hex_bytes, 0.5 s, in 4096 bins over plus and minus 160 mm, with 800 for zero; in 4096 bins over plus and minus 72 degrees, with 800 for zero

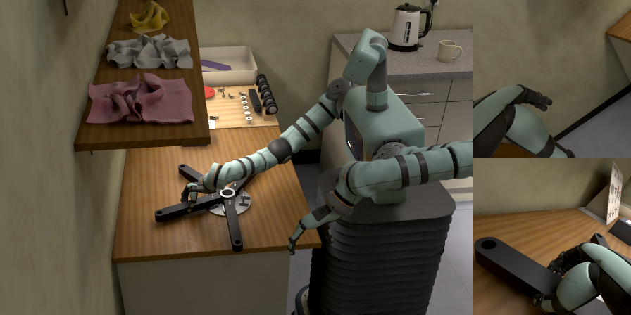R -173 1084 1397, -34 92 -18, -46 1 89, 28, tips 13 18 105, 18 59 105, 3 60 105. L 174 812 901, 0 100 0, 96 0 28, 81, tips 13 10 103, 18 -89 104, 3 -90 105. Base. Camera 1123, 0 54 84, 100 0 0

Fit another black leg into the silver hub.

7E2802856800800800D4D7FE7E080D80681E8077FD80D7FC800800800800800800000800800800800800800800800800800800800
